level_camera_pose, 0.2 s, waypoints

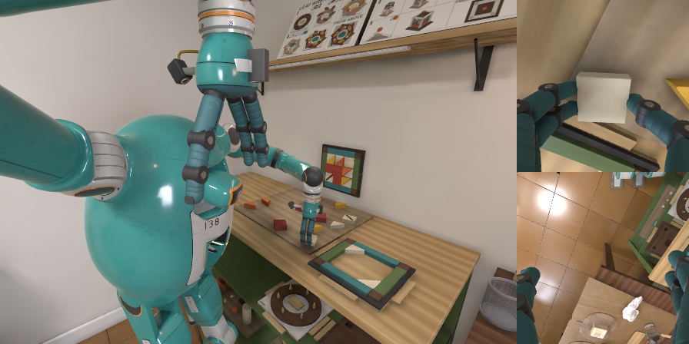R -33 83 292, 0 100 0, 39 0 92, 126, tips 0 -75 146, 12 74 147, -12 74 147. L 188 491 806, -1 100 -1, 41 1 91, 47, tips 0 32 145, 12 -32 146, -12 -32 146. Base. Camera 534, 0 28 96, 100 0 0
R492521323500600500539500592126t500500500i500500500m500500500 L547623452499600499541501591047t500500500i500500500m500500500 B500500500

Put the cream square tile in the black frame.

L547617452499600499541501591032t500490497i500508498m500507498
